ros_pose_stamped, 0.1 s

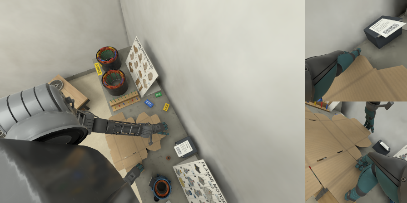R 20 16 21, 4 -1 -100, 99 16 4, 79, tips 18 0 125, 21 94 125, 4 94 126, -12 95 122. L 313 138 63, -6 1 -100, -98 19 6, 0, tips 65 -96 80, 23 -81 105, 4 -85 112, -13 -78 106. Base. Head 55 69. Camera 192 46 1061, 21 30 -93, 82 -57 0
right_pose: {position: {x: 0.0197, y: 0.0162, z: 0.0208}, orientation: {x: 0.648, y: 0.761, z: 0.012, w: 0.018}}
right_gripper: {position: 0.0791}
right_thumb: {thumb_x: 0.0178, thumb_y: -0.0002, thumb_z: 0.1248}
right_index: {index_x: 0.0210, index_y: 0.0941, index_z: 0.1254}
right_middle: {middle_x: 0.0042, middle_y: 0.0937, middle_z: 0.1256}
right_ring: {ring_x: -0.0124, ring_y: 0.0953, ring_z: 0.1216}
left_pose: {position: {x: 0.3127, y: 0.1377, z: 0.0633}, orientation: {x: 0.637, y: -0.770, z: -0.025, w: 0.020}}
left_gripper: {position: 0.0000}
left_thumb: {thumb_x: 0.0645, thumb_y: -0.0958, thumb_z: 0.0803}
left_index: {index_x: 0.0227, index_y: -0.0808, index_z: 0.1053}
left_middle: {middle_x: 0.0045, middle_y: -0.0845, middle_z: 0.1115}
left_ring: {ring_x: -0.0132, ring_y: -0.0784, ring_z: 0.1057}
base: {forward: 0.0000, left: 0.0000, turn_left: 0.000}
head: {pan: 0.959, tilt: 1.199}

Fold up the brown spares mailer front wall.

right_pose: {position: {x: 0.0241, y: 0.0169, z: 0.0138}, orientation: {x: 0.648, y: 0.761, z: -0.004, w: 0.003}}
right_gripper: {position: 0.0798}
right_thumb: {thumb_x: 0.0159, thumb_y: -0.0006, thumb_z: 0.1248}
right_index: {index_x: 0.0210, index_y: 0.0938, index_z: 0.1252}
right_middle: {middle_x: 0.0041, middle_y: 0.0950, middle_z: 0.1259}
right_ring: {ring_x: -0.0125, ring_y: 0.0951, ring_z: 0.1216}
left_pose: {position: {x: 0.2873, y: 0.1432, z: 0.1131}, orientation: {x: 0.636, y: -0.769, z: -0.043, w: 0.037}}
left_thumb: {thumb_x: 0.0643, thumb_y: -0.0953, thumb_z: 0.0798}
left_index: {index_x: 0.0227, index_y: -0.0807, index_z: 0.1053}
left_middle: {middle_x: 0.0044, middle_y: -0.0849, middle_z: 0.1111}
left_ring: {ring_x: -0.0131, ring_y: -0.0788, ring_z: 0.1055}
base: {forward: 0.0000, left: -0.0001, turn_left: 0.000}
